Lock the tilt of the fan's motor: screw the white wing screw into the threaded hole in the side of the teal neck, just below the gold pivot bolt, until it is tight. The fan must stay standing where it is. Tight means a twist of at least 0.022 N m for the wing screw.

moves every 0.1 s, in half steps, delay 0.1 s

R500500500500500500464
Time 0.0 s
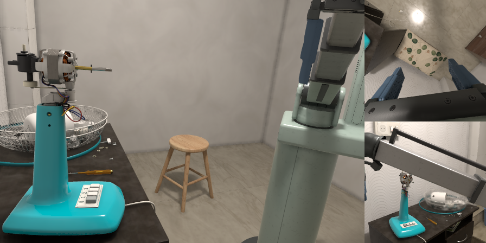C518 R549513333500600500592500461094e559465354

R497506508490504502500
R489514520476510506500
R479522537461520510500
R471530549447528513500
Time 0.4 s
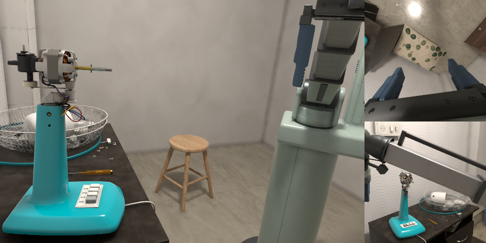C518 R547516337496599485589497454083e560468366

R463538567434534514500
R455544579427540513500
R448548593426546509500
R444550599429548506500
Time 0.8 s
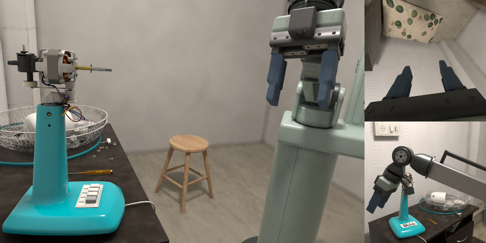C518 R536526355474575440571473435058e563488405

R444550604434548502500
R441550609436548496500
R440548612442546490500
R440546612447544487500
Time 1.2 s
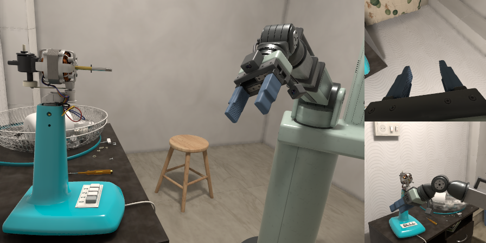C518 R524536379453546425546440435058e566513438

R438546612452542483500
R439546614454540478500
R437546615455540475500
R438546617458538472500
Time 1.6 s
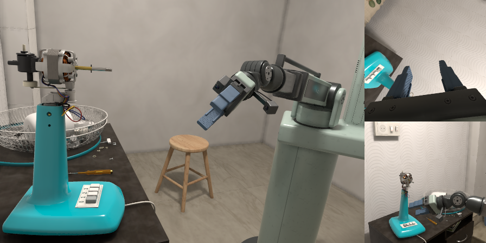C518 R513544400439531427521417448058e565531459

R436546618460536471500
R435546620459536469500
R437546615461534469500
R437546615462534466500
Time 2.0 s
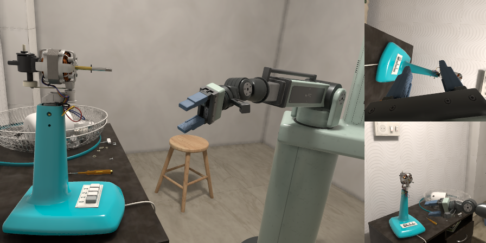C518 R499554425427525436490404474058e561542477

R436546618464534465500
R435548620463536463500
R436548618461534464500
R436550616461534464500
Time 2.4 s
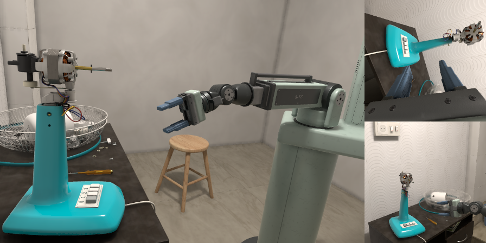C518 R485565453419529449460409512058e554548492

R434550616464536465500
R436548616464536465500
R436550616461534464500
R437550615461534464500
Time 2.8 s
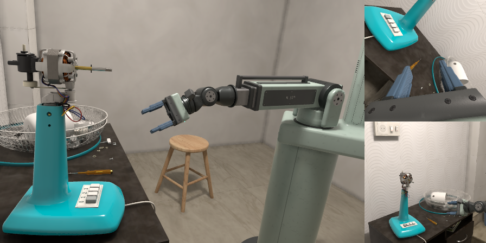C518 R473574474416536459448426543058e545553507

R436552616461536464500
R436552616461536464500
R435552614462534466500
R437550613462534466500
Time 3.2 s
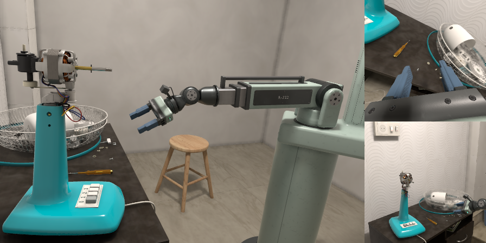C518 R460585499417546468447457573058e532557522

R441548607465534469500
R445544597467530473500
R457536579473524477500
R463530567476520480500
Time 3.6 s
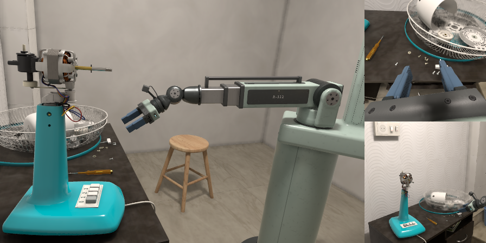C518 R448595521422556473460490591058e518560536

R471524551483516485500
R479518537487512490500
R489510520493508494500
R496504510
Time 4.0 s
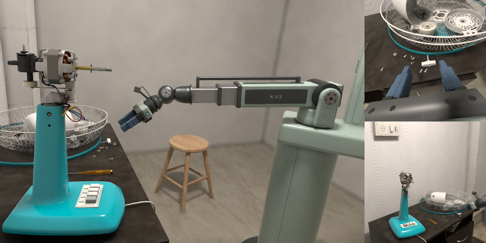C518 R444598527424559473467500594058e513562543

R499500503
hold
hold
R499502498
R493510494497500503500
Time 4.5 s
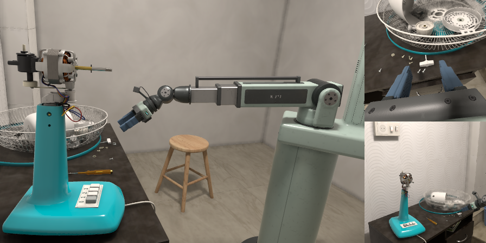C518 R444598527424559474467500595058e512562543

R485522491497502508500
R476532488497502508500
R469536489498500505500
R464536491
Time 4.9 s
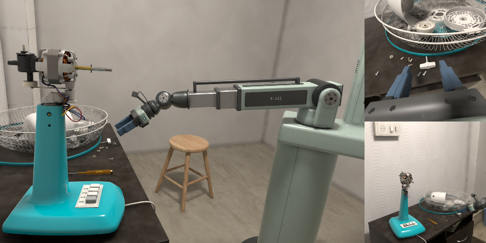C518 R439604525421555473468500595058e509569541

R465536493501498502500
R469530493
R478522494
R488514496
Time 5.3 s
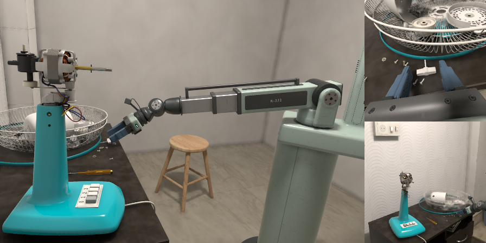C518 R432610524421554473467500594058e503575541

R495510498
R499506498
hold
hold
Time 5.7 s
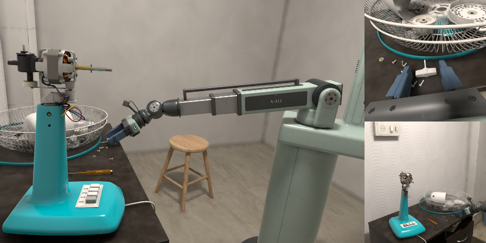C518 R432611524421554473467500594058e502576540

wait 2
R500500500500500500460
R500500500500500500460
R500500500500500500460
hold
R500500500500500500460
R500500500500500500460
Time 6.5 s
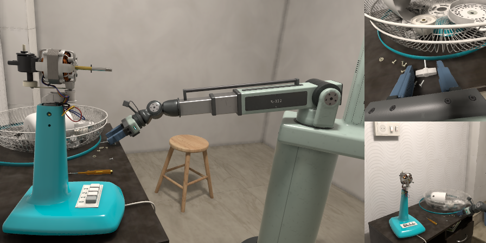C518 R432612524421554473467500594043e502576540

R500500500500500500490
R500500500500500500490
R503494501500500500490
R508486503
R522480500500498500500
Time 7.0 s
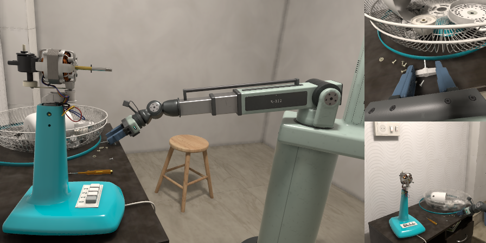C518 R433610524421554473467500594043e503575540

R539474490499494498500
R551462477501488497500
R557444461501482497500
R551426440499472498500
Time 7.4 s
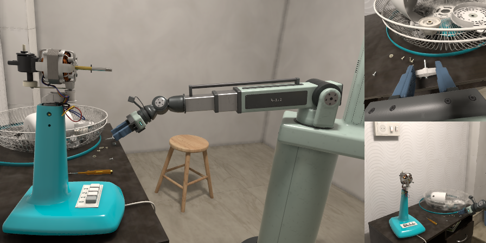C518 R441604521423555468462500592043e511567539

R539416421496462500500
R518414404494456500500
R498418392492450501500
R481428387491446504500
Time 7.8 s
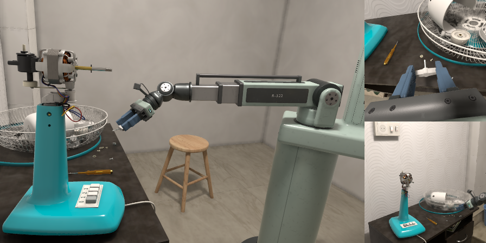C518 R448587503435555448439502579043e508553534

R469434383489444505500
R460440384489444505500
R456444384487444505500
R452450384487444505500
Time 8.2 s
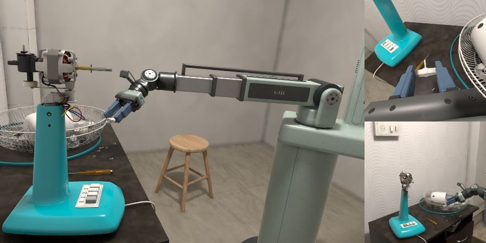C518 R442573479459549423413504549043e487545525

R452454384487446505500
R452456384487450505500
R454458389487452505500
R458462390487456505500
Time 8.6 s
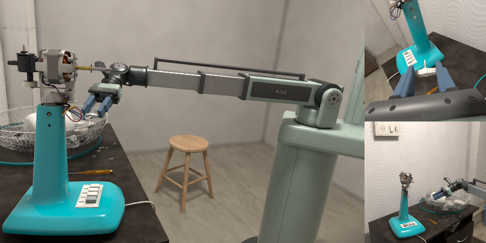C518 R431563452494539408400503508043e459541510

R466468404489464505500
R478476416491472504500
R485484428494480502500
R495490441496490502500
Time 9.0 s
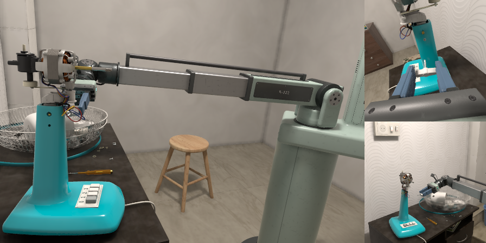C518 R426558436512534407401500488043e442539493

R500494459498496501500
R504498474
R502500488
hold
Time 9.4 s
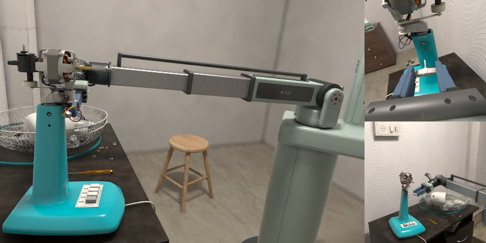C518 R426557427515533407401500484043e441539488

hold
hold
hold
R500498480
R500496463503500501500
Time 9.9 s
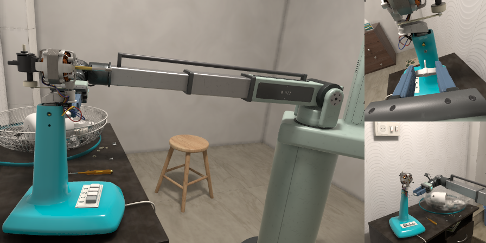C518 R426556425515533407401500484043e441539487

R501496461
R500498474
R501500487
hold
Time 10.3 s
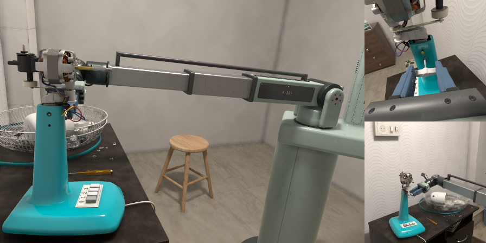C518 R426556420514534407401499484043e441538481

R500500500
hold
hold
R500500500
hold
hold
hold
R502500499
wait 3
R499500498
hold
R499500498500502500500
hold
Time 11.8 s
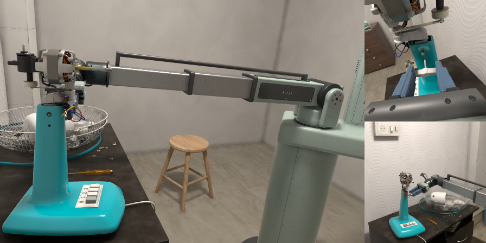C518 R426556420514534407401499485043e442538481

R501500497500502500500
R501500497500502500500
R501500497500502500500
hold
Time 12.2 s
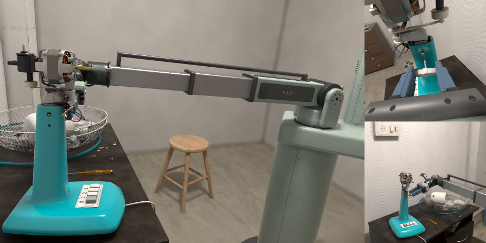C518 R426556419513534407401499486043e443538480

hold
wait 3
R501500493500498500500
R501500487499496498500
R501498482
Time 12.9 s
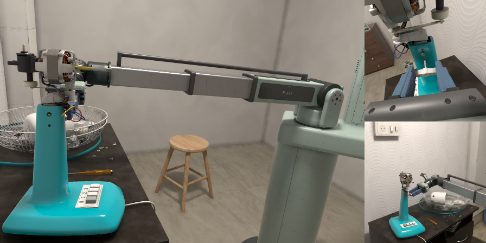C518 R426556418513534407401499486043e442538479

R503498481
R503498481
R502500484
R502500488
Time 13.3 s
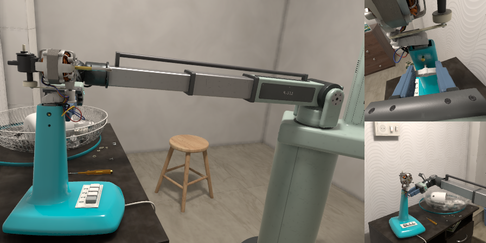C518 R427555415514534407401500485043e442538476

R501500493
R501500497
hold
hold
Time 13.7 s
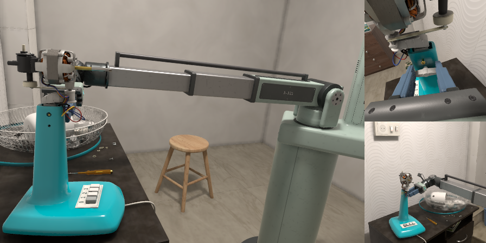C518 R427555413514534407401500485043e442538475

hold
hold
hold
hold
R500500500500500500510
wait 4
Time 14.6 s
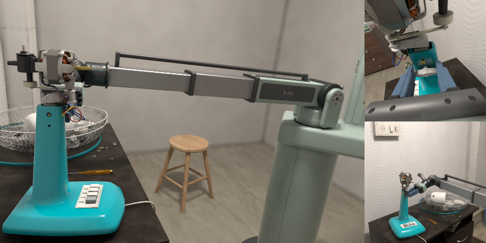C518 R427555413514534407401500485053e442537475

hold
R500502500493500499500
R499504503480500498500
R499506503468500496500
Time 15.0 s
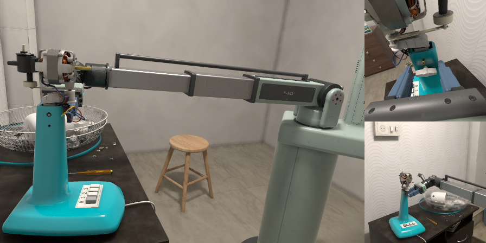C518 R427556413515528405401500485053e442541476

R499506503461500495500
R499508503458500494500
R500506504463500494500
R501504502471500519500
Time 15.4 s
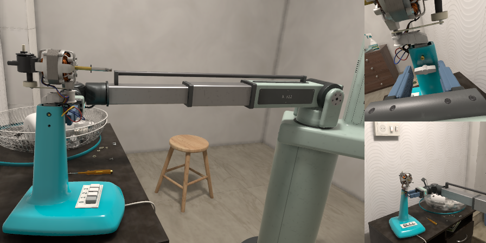C518 R427557414515498401401499485053e442557479

R500502500477502564500
R500500500481504599500
R500498500483506611500
R500500500483508611500
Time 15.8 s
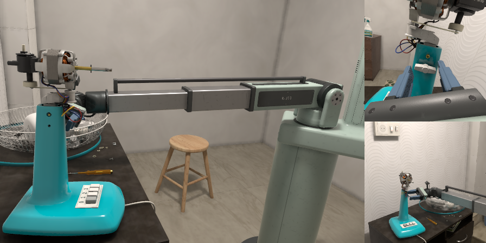C518 R427557414515494401425434492053e442560479

R500500500483508611500
R500500500483506611500
R500500500485506610500
R500500500484506608500
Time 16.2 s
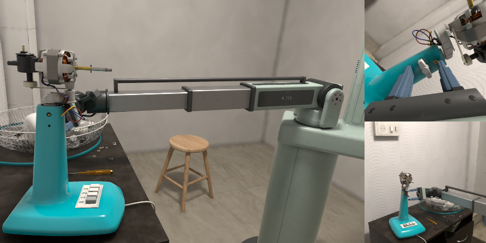C518 R427558414515494401484401503053e442560479

R500500500483506611500
R500500500483506611500
R500500500483506611500
R500500500483506611500
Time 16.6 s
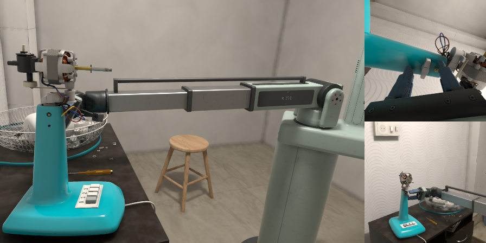C518 R427557414515494401568429515053e442560479

R500500500483506609500
R500500500483506609500
R500500500484506602500
R500500500491504562500
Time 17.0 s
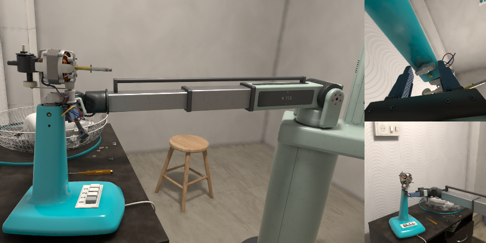C518 R427557414515494401598488516053e442560479

R500500500497502523500
hold
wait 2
R500500500500500500486
hold
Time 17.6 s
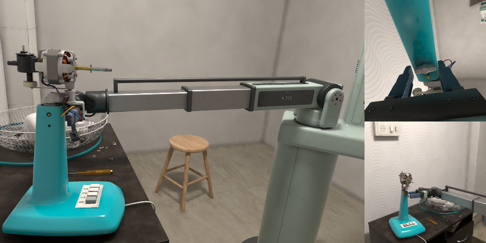C518 R427557414515494401599498515053e442560479

hold
hold
hold
hold
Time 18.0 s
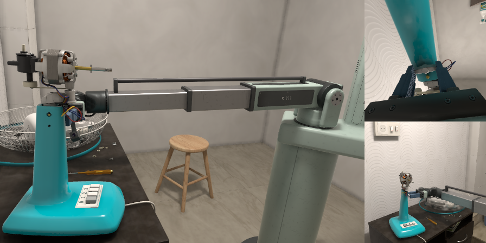C518 R427557414515494401599498515043e442560479

R500500500502500490500
R500500500508498451494
R500500500513494412500
R500500500516494392500
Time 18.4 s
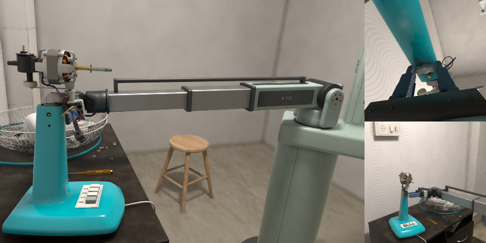C518 R427557414515494401592465516043e442560479

R500500500517494391500
R500500500517494389500
R500500500517494389500
R500500500518494386500
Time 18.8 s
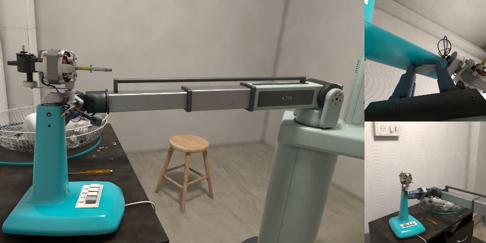C518 R427557414515494401538408511043e442560479

R500500500517494389500
R500500500517494389500
R500500500518494388500
R500500500518492386500
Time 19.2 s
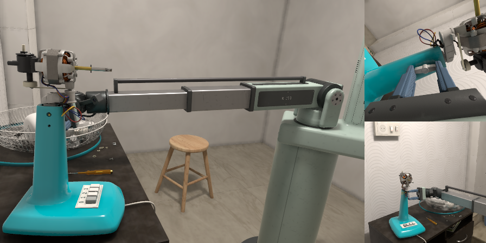C518 R427557414515494401459409499043e442560479

R500500500517494391500
R500500500517494391500
R500500500517492389500
R500500500516492392500
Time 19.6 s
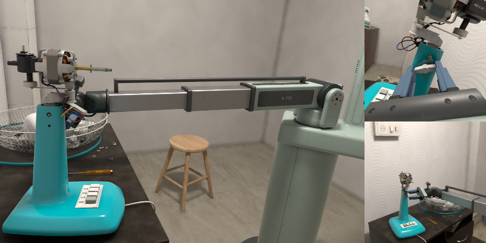C518 R427557414515494401404476487043e442560479

R500500500513496421500
R500500500506498463500
hold
hold
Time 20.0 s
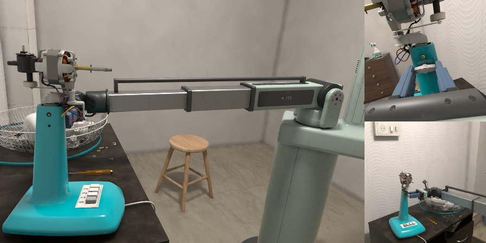C518 R427557414515494401401502485043e442560479

R500500500500500500510
R500500500500500500509
hold
hold
R500500500499500503500
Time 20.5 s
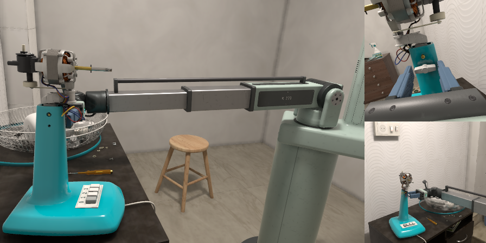C518 R427557414515494401401502485052e442560479

R500500500494502533500
R500500500488504576500
R500500500486506601500
R500500500484506608500
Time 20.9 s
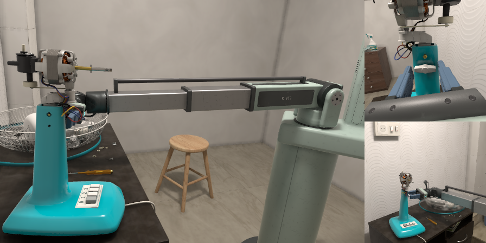C518 R427557414515494401410458489052e442560479

R500500500483506611500
R500500500483506611500
R500500500482508612500
R500500500482508614500
